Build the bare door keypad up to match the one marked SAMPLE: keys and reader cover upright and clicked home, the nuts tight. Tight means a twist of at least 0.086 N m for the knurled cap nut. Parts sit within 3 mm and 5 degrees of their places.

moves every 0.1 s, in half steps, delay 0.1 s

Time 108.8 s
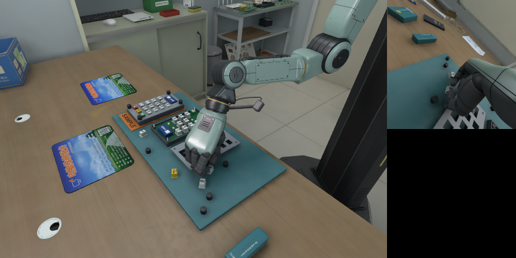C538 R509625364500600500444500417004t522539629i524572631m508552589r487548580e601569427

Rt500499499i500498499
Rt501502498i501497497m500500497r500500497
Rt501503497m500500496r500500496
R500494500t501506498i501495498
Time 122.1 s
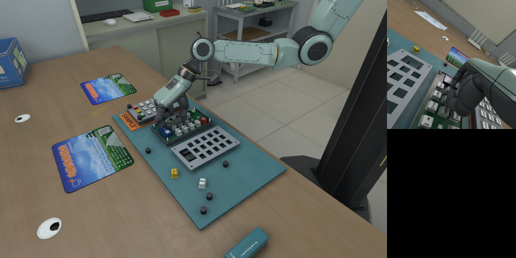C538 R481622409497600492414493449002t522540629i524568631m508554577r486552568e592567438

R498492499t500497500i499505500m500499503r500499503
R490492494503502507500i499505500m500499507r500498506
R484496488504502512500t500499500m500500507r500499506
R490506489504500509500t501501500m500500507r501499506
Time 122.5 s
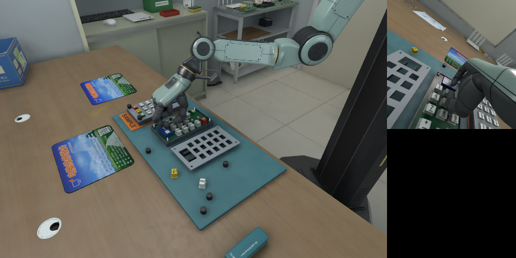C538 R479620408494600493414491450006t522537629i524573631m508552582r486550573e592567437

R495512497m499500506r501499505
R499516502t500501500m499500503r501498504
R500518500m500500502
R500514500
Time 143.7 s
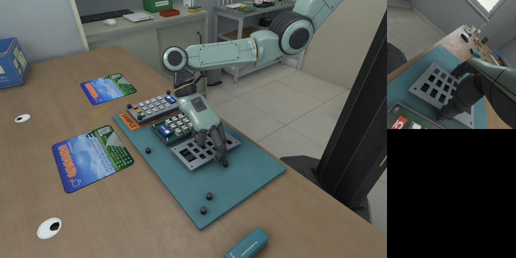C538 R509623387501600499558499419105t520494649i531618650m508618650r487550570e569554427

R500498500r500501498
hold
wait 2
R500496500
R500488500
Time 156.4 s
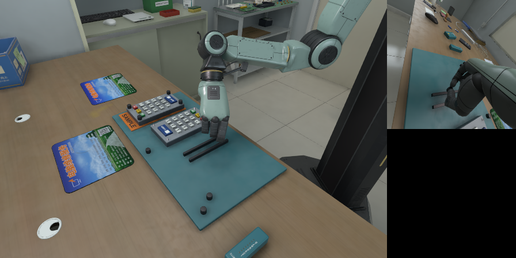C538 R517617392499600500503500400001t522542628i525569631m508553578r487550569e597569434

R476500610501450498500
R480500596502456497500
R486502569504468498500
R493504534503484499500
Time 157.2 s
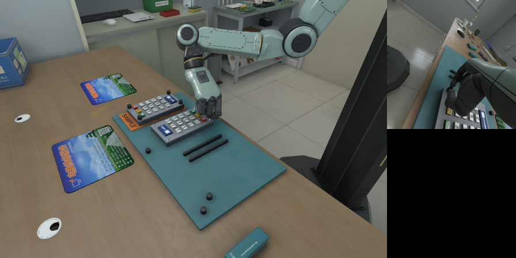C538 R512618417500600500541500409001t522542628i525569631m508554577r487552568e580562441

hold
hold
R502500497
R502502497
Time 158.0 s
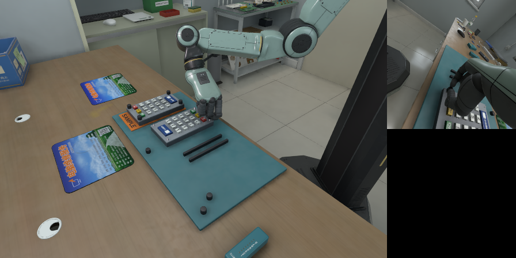C538 R512618416500600500541500409001t522542628i525569631m508554577r487552568e581562441

R500510500
R500510500
R500506500
hold
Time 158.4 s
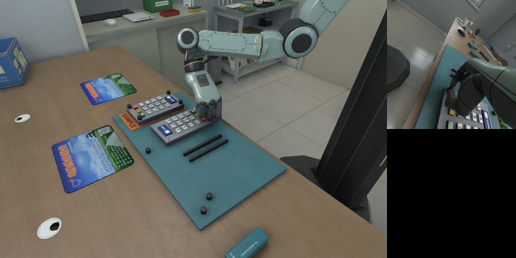C538 R512620416500600500541500409001t522541629i525569631m508554577r487552568e581562441

hold
R500502500500504500500t501508497i501495497
R500502500500514500500i501494497
R499502502500544500500m500500499r500500499
R500502504500574500500
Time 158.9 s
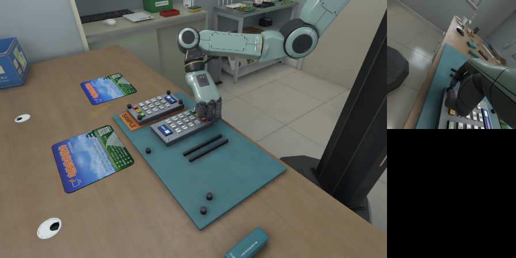C538 R512620417500600500536500407001t522541629i525569631m508554577r487552568e582562441

R501502503500588500500
R501504503500590500500
R501504503499586502500
R502502501499582502500
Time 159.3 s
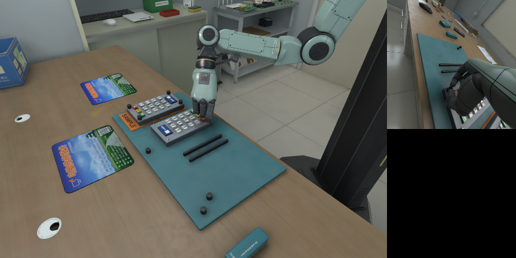C538 R512620417501600500476500403001t522542629i525569631m508554576r487552567e599569442

R502502501500578500500
R502502501501574503500
R502502501501568503500
R502502501499564502500
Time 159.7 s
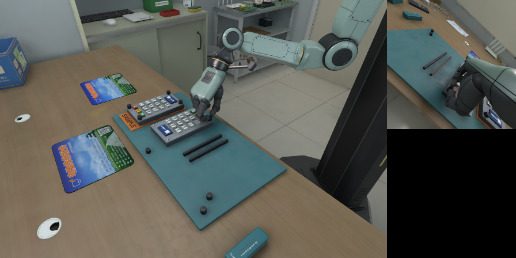C538 R512620418500600500425500434001t522542629i525569631m508554576r487552567e616573440

R503502499500560504500
R503502499500556504500
R501502498499554502500
R501502498500552500500
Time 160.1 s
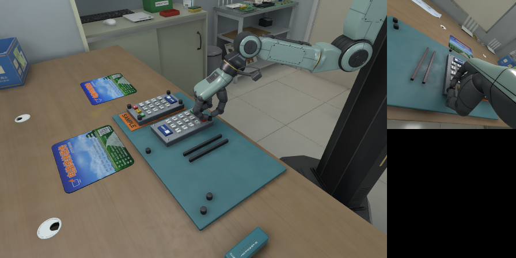C538 R512620418499600499403499474001t522542629i525569631m508554576r487552567e626574439

R501502498502552501500
R501502498502554501500
R501502498500556500500
R501502498500558500500
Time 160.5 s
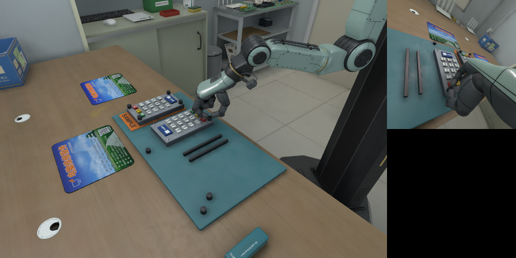C538 R513620418498600500401498514001t522542629i525569631m508554576r487552567e627574439

R501502498499564497500
R501502498499570497500
R499504497499574497500
R499504497499578497500
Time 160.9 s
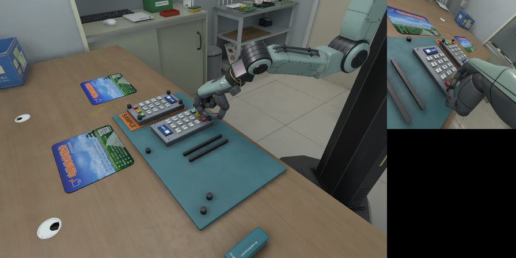C538 R513620418499600500419499559001t522542629i525569631m508554576r487552567e620574436

R499502497501582498500
R499502497501582498500
R499502497501570498500
R498502499501554498500
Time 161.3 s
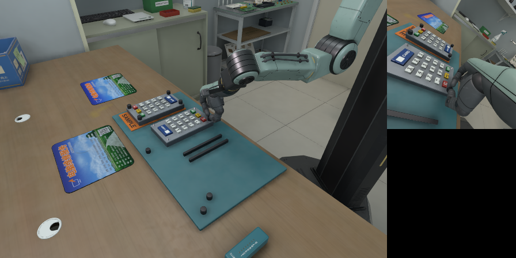C538 R514620418499600500468500595001t521542629i525569631m508554576r487552567e605570428

R498502499501530498500
R498502499499510497500
hold
Rt503508496
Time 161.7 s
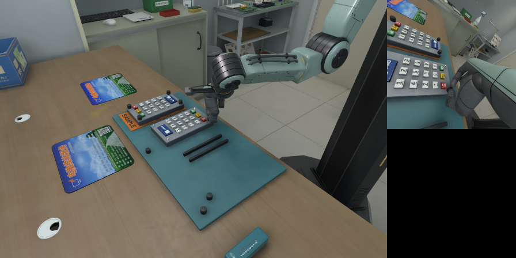C538 R514620418500600500493500600001t521542629i525569631m508554576r487552567e598568424

Rt502506497i500495498
R497502501500496500500t501502499i500498499
R497502501500486500500t499500500i500501500
R497502501500458500500t500499500
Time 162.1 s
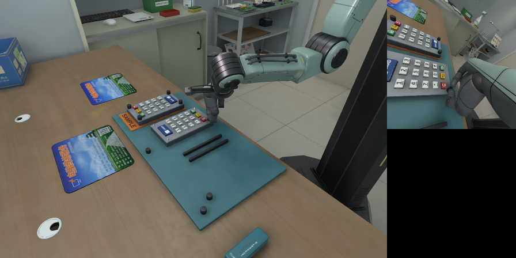C538 R514620418500600500491500600001t522542629i524569631m508554576r487552567e598568425

R499502502500430500500i500501500
R501502503500420500500t500498500i500502500
R501500503499420502500t500497500i500502500
R499500502499424502500i500502500
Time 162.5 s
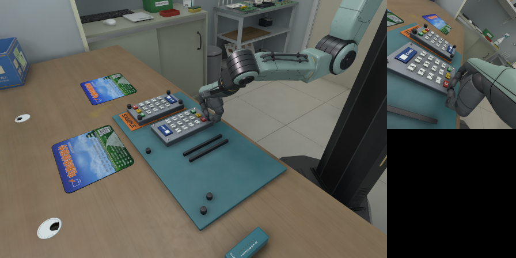C538 R513621418501600500449500586003t522541629i524571631m508554576r487552567e609572430

R500500500501428503500t500499500i500502500m500499504r500498504
R500500500500432504500t501501500m500498508r500497507
R499498502500436504500m500498509r500497508
R499498502500440504500i499500500m500500507r500499507
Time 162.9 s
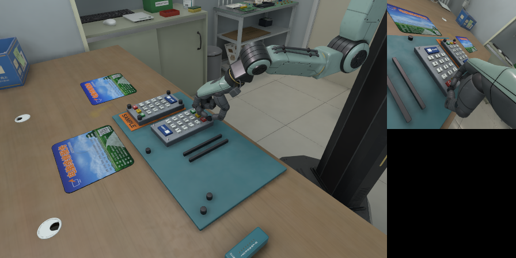C538 R513621418500600501411500546005t522539629i524573631m508553580r487550571e622574437

R498500499499444502500m500500506r500500505
R498500499499448502500
R497500501499450502500r500500502
R499500502499450502500
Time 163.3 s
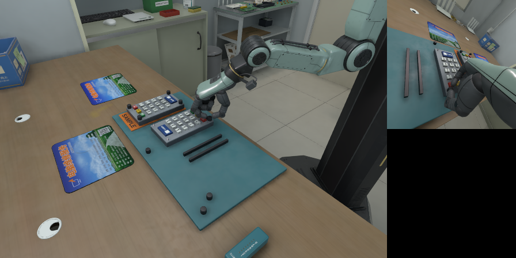C538 R512621418499600501400499504004t522540629i524573631m508552589r487549578e627574439

R499498502500450500500
R498500499498450499500
R498500499499448497500
R498500499501444498500
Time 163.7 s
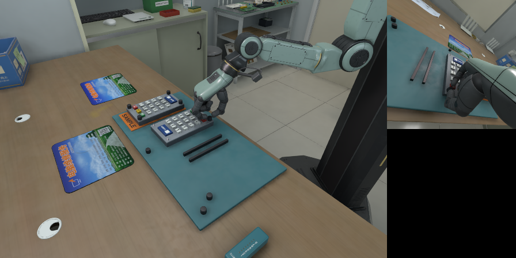C538 R512621418498600500406498466004t522540629i524573631m508552589r487548579e625574439

R498500499501440498500
R498500499499436497500
R498500499499430497500
R498500499501426498500
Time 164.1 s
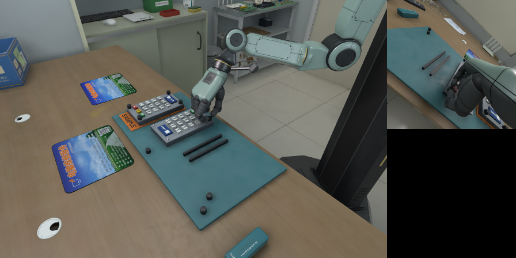C538 R512621418499600500431500428004t522540629i524573631m508552589r487548579e615573440

R498500499501422498500
R499500497501418498500
R501500498499416497500
R501498498499416497500
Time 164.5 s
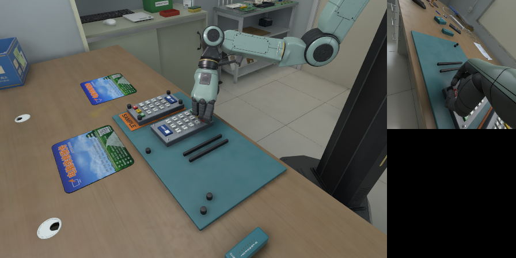C538 R512621417499600500484500401004t522540629i524573631m508552589r487548579e598569442

R501498498501416498500
R501498498502428497500
R501498498502446497500
R501498498501470498500
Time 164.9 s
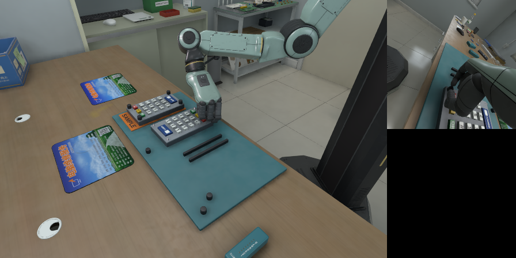C538 R512621417499600499543500410004t522540629i524573631m508552589r487548579e580562441

hold
hold
hold
R500502500503504499500t500501500i500498500
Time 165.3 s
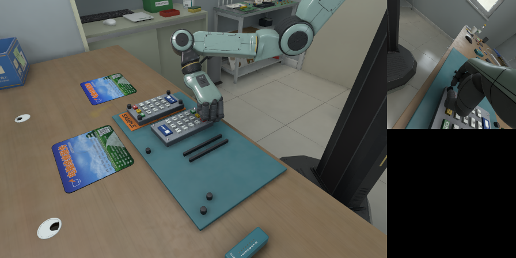C538 R512620417500600499555500416004t522540629i524573631m508552589r487548579e577560440

R500502500503512499500t500505500i501495500
R500500500500540500500i501495500
R501500503500572500500i501495500
R501502503499584502500t500500499i500498499
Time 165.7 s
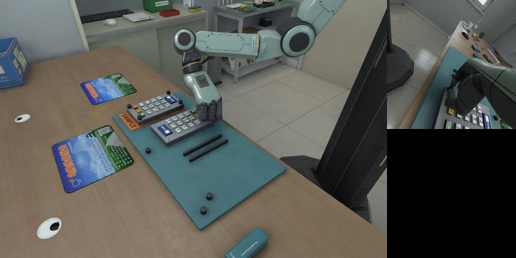C538 R512621417500600501542500409000t522542629i524570631m508552589r487548579e580562441

R501502503499586502500t501502498i500496497m500500498r500500498
R501502503500586500500m500500496r500500496
R501502503499586502500t502504498i501496498
R501502503501582503500t502505498i501495498m500500496r500500496
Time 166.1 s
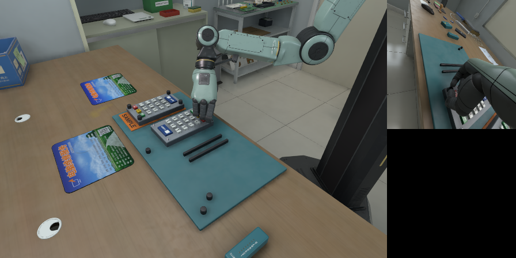C538 R512621417501600501479501402000t522542628i524569630m508552587r487548577e598569442

R501502503501576503500t502506498m500500496r500500497
R502502501499570502500i501494498m500500496r500500497
R502502501499566502500t501507497m500500496r500501497
R502502501501562503500
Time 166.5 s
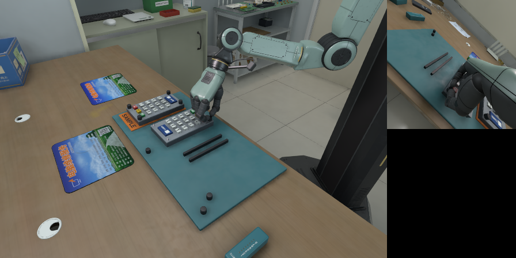C538 R512621418500600500428500431000t522542629i525569631m508552582r487549573e615573440

R502502501501560503500t501508496i501494497m500500497r500501497
R502502501500556504500
R503502499500552504500m500501497r500501497
R503502499499550502500
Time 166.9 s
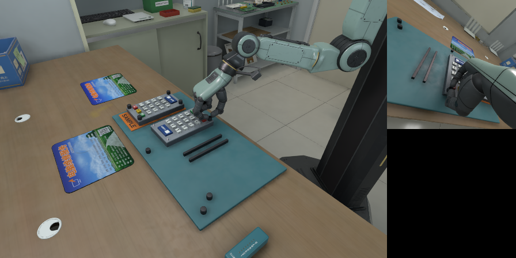C538 R512621418499600500405499470000t522542629i525569631m508552578r487550570e625574439

R500502500500550500500
R500502500502550501500t502508497m500501499r500501499
R501502498502550501500
R501502498501554498500
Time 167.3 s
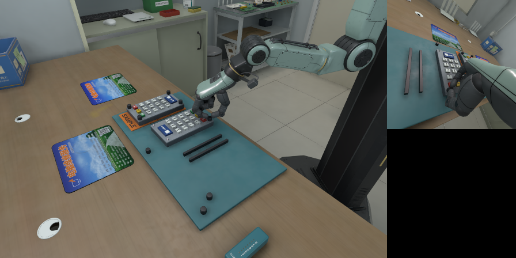C538 R512621418498600500400498508001t522542629i525569631m508553576r487551568e627574439

R501502498499558497500
R501502498499562497500
R501502498499568497500
R501502498499572497500
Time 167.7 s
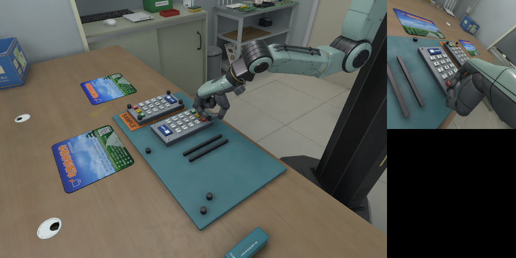C538 R513620418499600500413499550001t521542629i524569631m508554576r487551567e622574437

R501502498501574498500
R499502497501578498500
R499502497499580497500
R499502497499568497500
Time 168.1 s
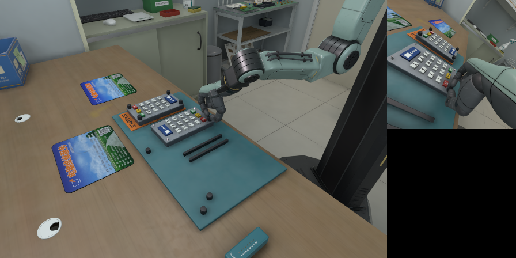C538 R513621418499600500454499589001t521542629i524569631m508554576r487551567e609572430

R498502499501552498500
R498502499501530498500
hold
hold
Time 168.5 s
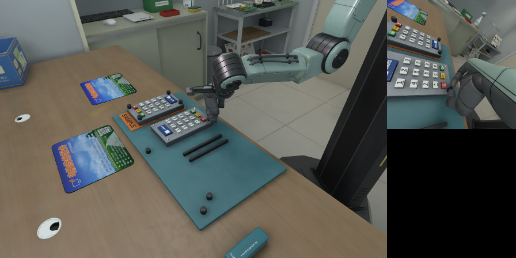C538 R514621418499600501493499600001t521542629i524569631m508554576r487551567e598568425

R497502501499494497500t503506497i501495498
R497502501499484497500t501502499i500498499
R497502501498458499500t500499500i500501500
R497502501500432500500
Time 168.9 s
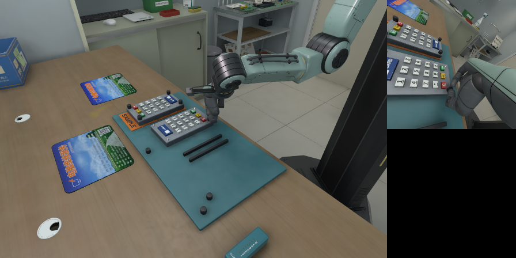C538 R514621418500600500488500599001t522542629i524569631m508554576r487551567e599568425

R499502502500420500500t500499500i500501500
R501502503500418500500t500498500i500502500
R501500503502422501500t500497500i500503500
R500500500501426503500i500502500
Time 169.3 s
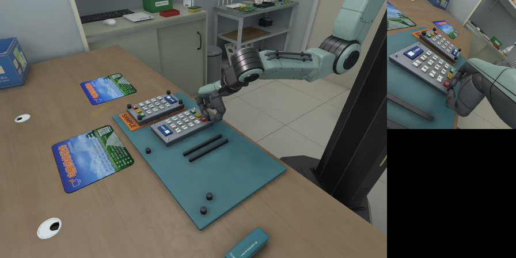C538 R513621418500600500437500578003t521540629i524571631m508554576r487551567e613573432

R497500501501432503500t500499500m500499505r500498505
R499500502501436503500t501501500m500499507r500499506
R500500500499440502500m500500507r500499508
R500500500499444502500m499500507r500499507
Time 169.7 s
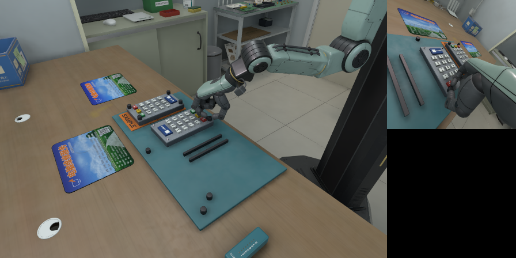C538 R513621418499600501407499536005t521539629i524573631m508553580r487550571e624574438

R497500501499446502500m499500506r500499506
R499500502499448502500m500499505
R499500502499450502500m500500502
R499500502500452500500m500500502
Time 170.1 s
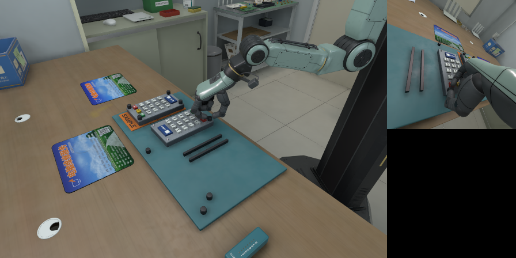C538 R512621418498600501400498495004t522540629i524573631m508553588r487549579e627574439

R497500501498450499500m500500501
R498500499499446497500
R498500499501444498500
R498500499501440498500
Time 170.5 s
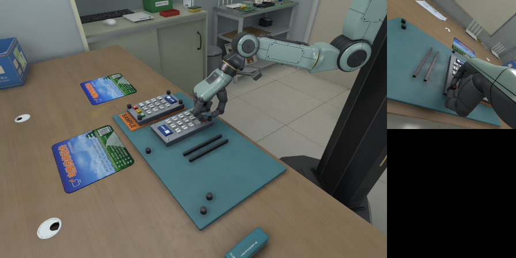C538 R512621418499600500410499457004t522540629i524573631m508552589r487549579e623574439

R498500499499436497500
R498500499499432497500
R498500499501428498500
R499500497501424498500
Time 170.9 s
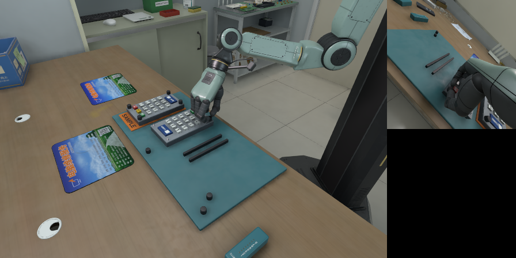C538 R512621418499600500441500419004t522540629i524573631m508552589r487549579e611573441

R499498497499418497500
R499498497499416497500
R501500498501414498500
R501500498502416497500
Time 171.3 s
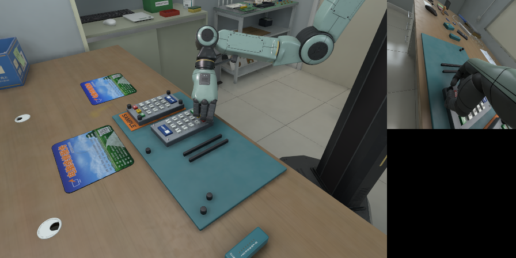C538 R512621417499600500499500400004t522540629i524573631m508552589r487549579e593568442

R501498498502430497500
R501498498501446498500
R501500498501470498500
hold
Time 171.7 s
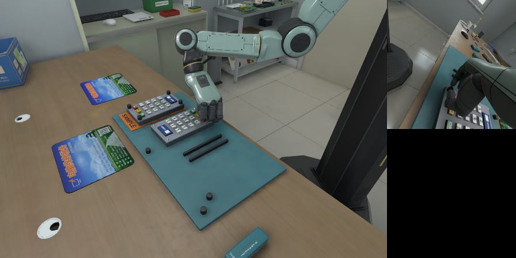C538 R512621417499600500550500414004t522540629i524573631m508552589r487549579e578561440

hold
R502500501501504498500t500502500i500498500
R502500501501512498500t500505500i500495500
R499500502500542500500i500495500
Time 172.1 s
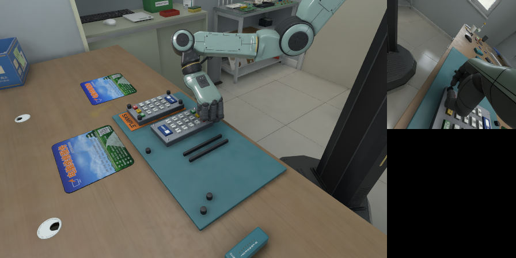C538 R512621417500600500553500415003t522540629i524572631m508552589r487549579e577560440

R499500502500570500500t500501500i500495500
R501502503500584500500t500501498i500498498
R499502502499588502500t501503498i501496497m500500497r500500498
R498502503501586503500m500500496r500500496
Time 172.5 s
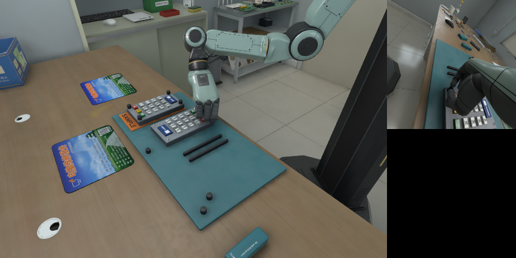C538 R512621417501600501510500401000t522542629i524569632m508552589r487549579e589566442

R501502503501584503500t501505498i501496498
R501502503499580502500i501495498m500500496r500500497
R501502503499576502500t501506498m500500496r500500497
R502502501502572501500t501507497i501494497m500500496r500500497
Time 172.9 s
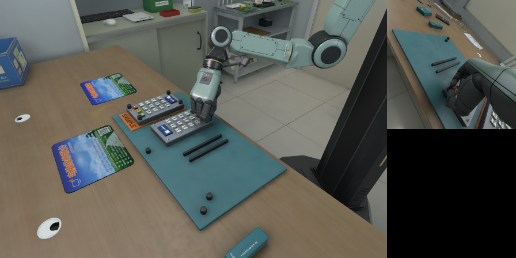C538 R512621417501600500449501414000t522542629i525569630m508552585r487549575e608572441

R502502501501566503500m500500496r500500497
R502502501498562503500t501508497i501493497m500500496r500501497
R502502501498558503500
R502502501501554503500m500501497r500501497
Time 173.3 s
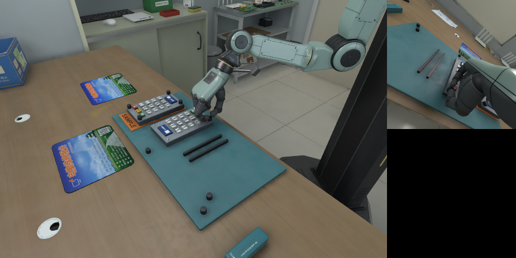C538 R512621418500600500413500451000t522542629i525569631m508553580r487549571e621574439

R502502501501552503500
R502502501501552503500
R500502500502550501500m500501499r500501499
R500502500500550500500
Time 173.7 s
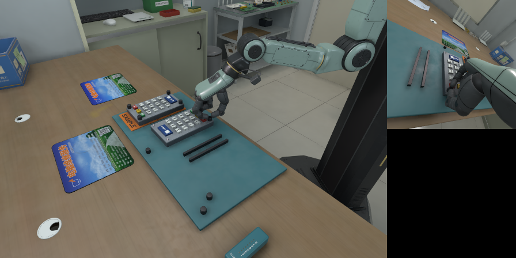C538 R512621418498600500401498489001t521542629i524569631m508554577r487550568e627574439

R500502500500552500500
R500502500501554498500
R500502500501556498500
R500502500501562498500
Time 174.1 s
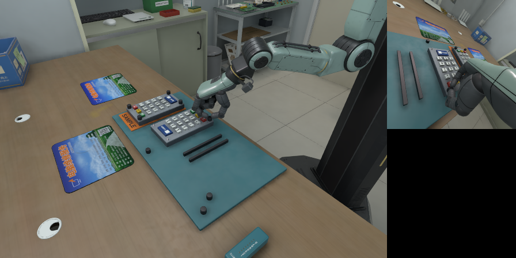C538 R513621418499600500404499529001t521542629i524569631m508554576r487551568e625574439

R500502500499568497500
R501502498499572497500
R501502498501574498500
R501502498501578498500
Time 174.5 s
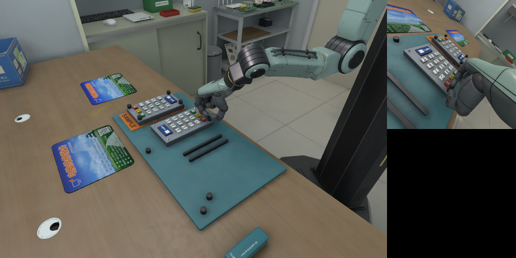C538 R513621418499600500431500572001t521542629i524569631m508554576r487551568e616573434

R501502498501578498500
R501502498501568498500
R500502500499552497500
R500502500499530497500t503508496
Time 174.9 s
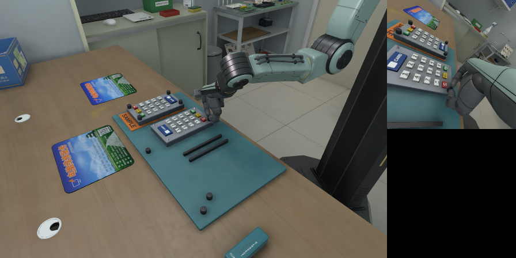C538 R513621418499600501480499598001t521542629i524569631m508554576r487551568e601569426

hold
hold
R499502502501494498500t502506497i501495498
R497502501500484500500t500502499i500498499
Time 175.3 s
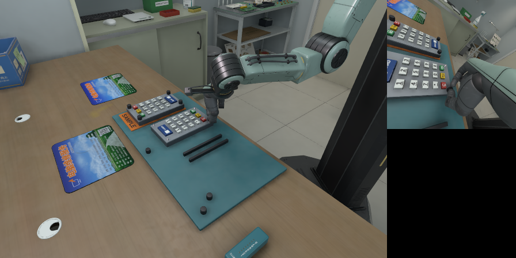C538 R514621418500600501493499600001t522542629i524569631m508554576r487551568e598568424

R497502501498458499500t499500500i500501500
R499502502498432499500t499499500
R499502502500422500500i500501500
R501502503500422500500t500498500i500502500
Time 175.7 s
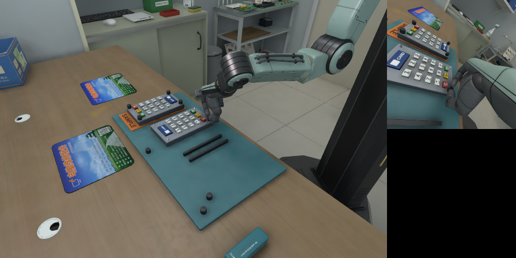C538 R513621418500600500463500593002t522541629i524570631m508554576r487551568e605571428

R501500503500424500500t500497500i500503500
R500500500501426503500
R497500501500430504500t500499500m500499504r500499504
R499500502500436504500t501501500m500500507r500498507
